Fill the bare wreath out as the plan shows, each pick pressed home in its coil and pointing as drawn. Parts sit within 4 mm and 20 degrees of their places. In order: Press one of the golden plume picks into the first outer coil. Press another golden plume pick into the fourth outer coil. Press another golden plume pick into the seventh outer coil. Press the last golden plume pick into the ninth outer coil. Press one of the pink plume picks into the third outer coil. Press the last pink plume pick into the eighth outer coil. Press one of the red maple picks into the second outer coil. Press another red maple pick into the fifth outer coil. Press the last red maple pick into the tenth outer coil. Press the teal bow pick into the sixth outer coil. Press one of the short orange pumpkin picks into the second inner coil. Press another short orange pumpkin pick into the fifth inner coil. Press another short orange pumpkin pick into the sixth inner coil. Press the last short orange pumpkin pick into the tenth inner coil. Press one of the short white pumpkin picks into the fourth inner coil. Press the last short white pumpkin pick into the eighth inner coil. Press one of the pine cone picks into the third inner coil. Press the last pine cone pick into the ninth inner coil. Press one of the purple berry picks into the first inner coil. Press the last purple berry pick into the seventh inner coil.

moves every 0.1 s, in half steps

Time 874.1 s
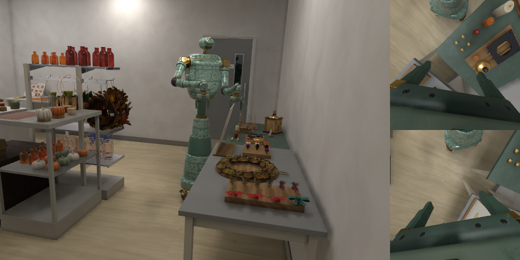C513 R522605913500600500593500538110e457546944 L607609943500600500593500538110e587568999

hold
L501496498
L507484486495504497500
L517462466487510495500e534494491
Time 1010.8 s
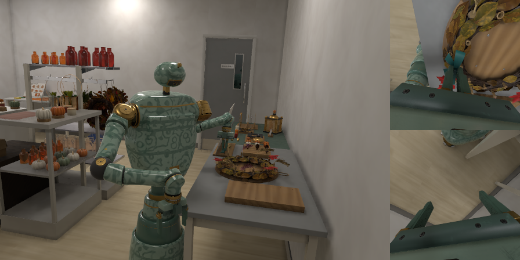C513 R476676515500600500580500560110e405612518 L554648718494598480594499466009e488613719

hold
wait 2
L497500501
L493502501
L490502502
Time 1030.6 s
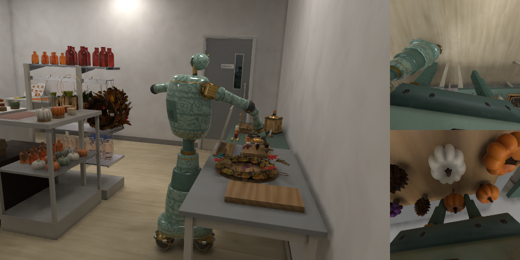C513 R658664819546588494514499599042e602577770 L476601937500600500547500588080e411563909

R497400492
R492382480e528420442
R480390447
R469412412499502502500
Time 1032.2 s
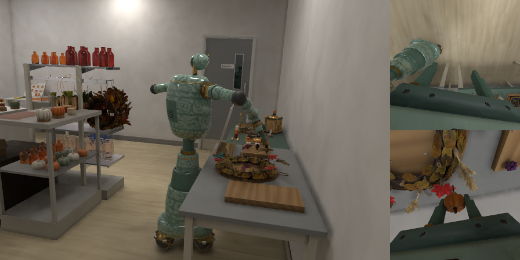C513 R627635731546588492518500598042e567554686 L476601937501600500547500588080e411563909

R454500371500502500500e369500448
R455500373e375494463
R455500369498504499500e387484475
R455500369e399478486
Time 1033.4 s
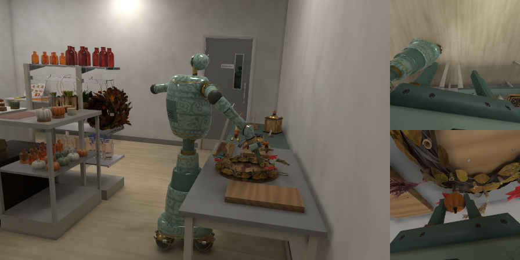C513 R607651673546588490521500598042e529553677 L476601937500600500547500588080e411563909

hold
hold
hold
R497502501
R495506502
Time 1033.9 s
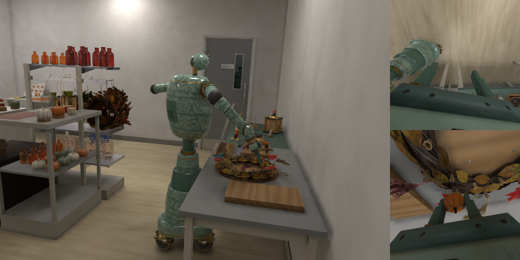C513 R606651673546588490521500598042e529553677 L476601937500600500547500588080e411563909

R494508503
R494508503
R495510502
R497512501
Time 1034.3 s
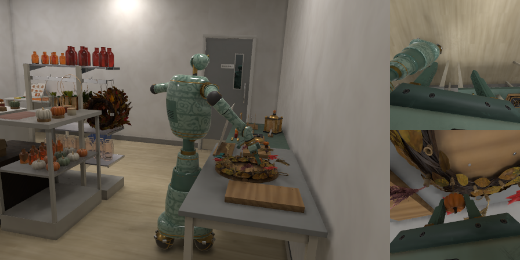C513 R605654673546588490521500598042e528555677 L476601937500600500547500588080e411563909

R500512500
R500512500
R500510500
R499510502
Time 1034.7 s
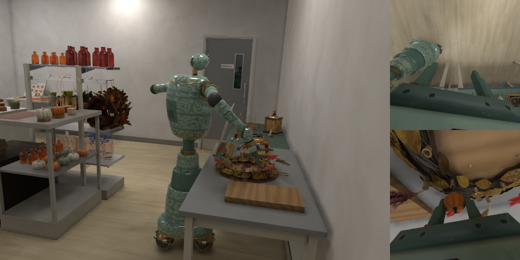C513 R605656673546588490521500598042e529556677 L476601937500600500547500588080e411563909

R499512502
R499512502
R500510500
R500510500
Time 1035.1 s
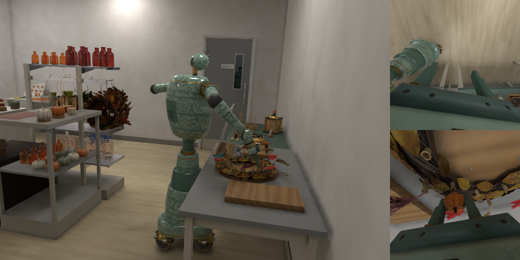C513 R605658673546588490521500598042e529558677 L476601937500600500547500588080e411563909

R500512500
R500512500
R500512500
R500510500
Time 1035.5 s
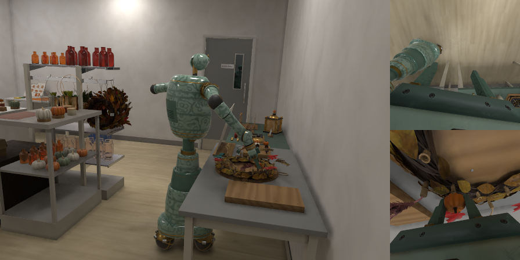C513 R605661673546588490521500598042e530560677 L476601937500600500547500588080e411563909

R500512500
R500512500
R498518499
R503502499
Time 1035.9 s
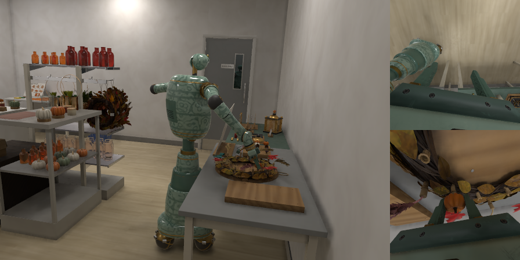C513 R605661673547588489521501598042e530561677 L476601937501600500547500588080e411563909

R501502498
hold
hold
hold
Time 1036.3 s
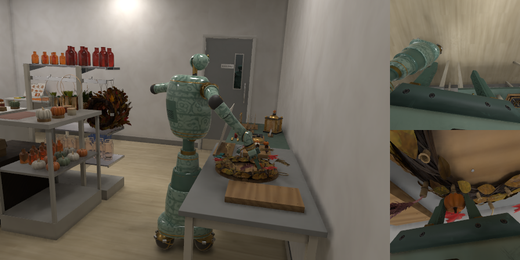C513 R605661673546588489521501598042e531560677 L476601937501600500547500588080e411563909

hold
R499502502
R497498501
R497494501
hold
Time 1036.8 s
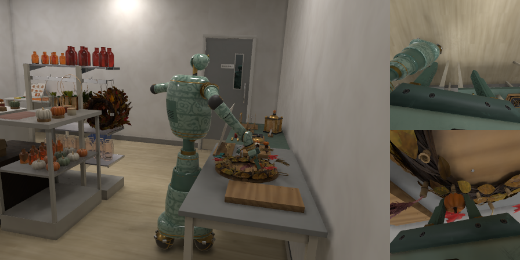C513 R605661673546588489521501598042e530560677 L476601937500600500547500588080e411563909

hold
hold
hold
R501496503503500499510
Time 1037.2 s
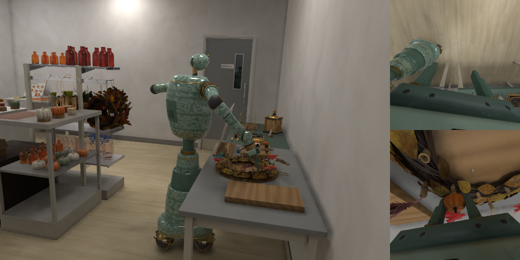C513 R605661673546588489521501598042e530560677 L476601937500600500547500588080e411563909

hold
R499498502
hold
hold
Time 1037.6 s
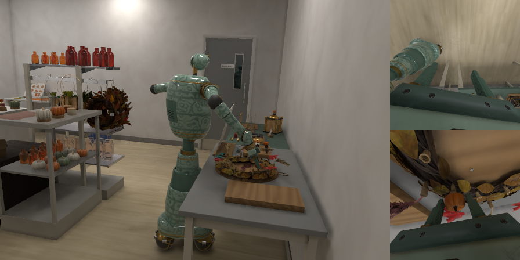C513 R605660673547588490522500598052e530560677 L476601937500600500547500588080e411563909

hold
hold
R485470503
R472440510500498500500
R480420535499494502500
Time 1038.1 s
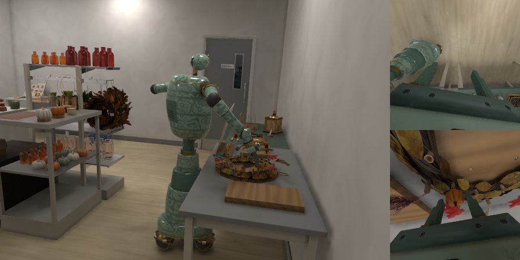C513 R603655674546588490521500598052e526555677 L477601937500600500547500588080e411563909

R503418564500492500500
R528444598500488500500e498490499
R544476620500484500506e532524499
R553494633500480500500e564536499
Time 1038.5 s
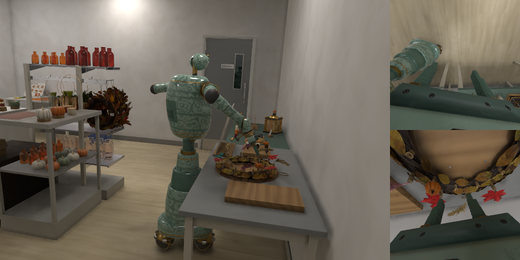C513 R607643693547588494513500599058e526552677 L476601937500600500547500588080e411563909

R551498637500480500500e581530504
R548498633500482500500e607510510
R550498634500482500500e634488520
R548500633502480501500e642484535
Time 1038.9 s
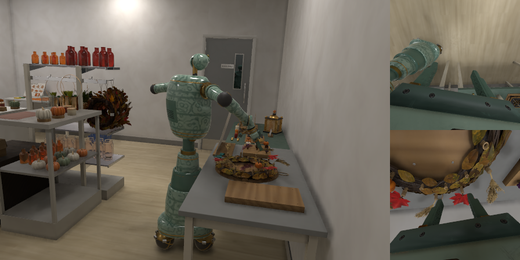C513 R617643720547588499500501600058e548555679 L476601937500600500547500588080e411563909

R546502637502480501500
R547500635500482500500
R548498633500482500500
R548498633502480501500
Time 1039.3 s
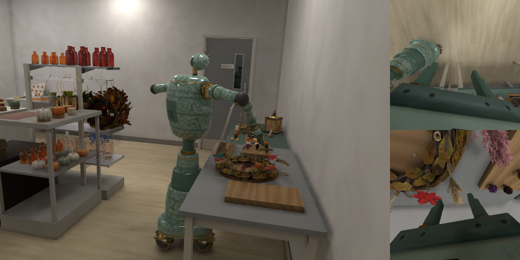C513 R627643748547588506486501599058e575555691 L476601937500600500547500588080e411563909

R547498635502480501500
R547500635500480500500
R548500633500482500500e584500604
R548498633500482500500
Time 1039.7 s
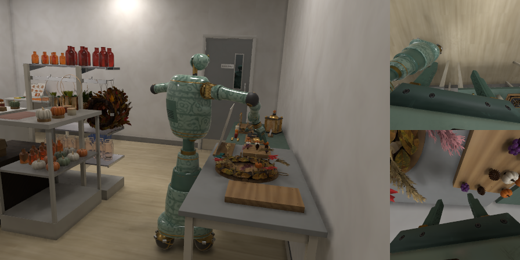C513 R637644776545589512473500596058e594557711 L476601937500600500547500588080e411563909

R548496633500480500500
R546498632500480500500
R546498632500482500500
R546498632502482501500
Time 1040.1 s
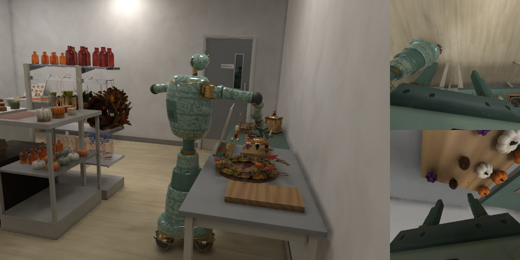C513 R648644804542589518460501592058e605558735 L476601937500600500547500588080e411563909

R546502632503480499500e518512622
R546518625501482498500
R540536611501484498500
R527552575500488500500
